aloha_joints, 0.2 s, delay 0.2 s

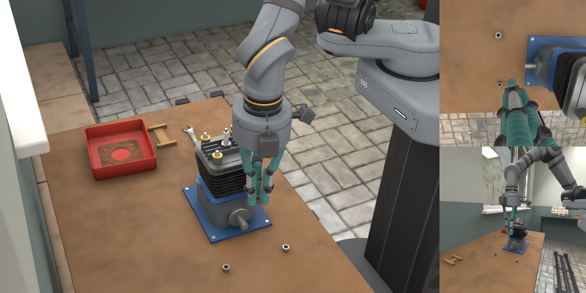R joints 31 -69 34 98 -14 55 -21, 503 155 146, 0 1 -100, 70 -72 0, 12. Torso joints 778. Base. Camera 863 844 852, -30 -74 -61, -92 38 0
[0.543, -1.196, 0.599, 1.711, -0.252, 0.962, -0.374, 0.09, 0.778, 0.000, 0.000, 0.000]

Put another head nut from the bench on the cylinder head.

[0.535, -1.054, 0.453, 1.624, -0.346, 1.260, -1.377, 0.00, 0.777, 0.000, 0.000, 0.000]
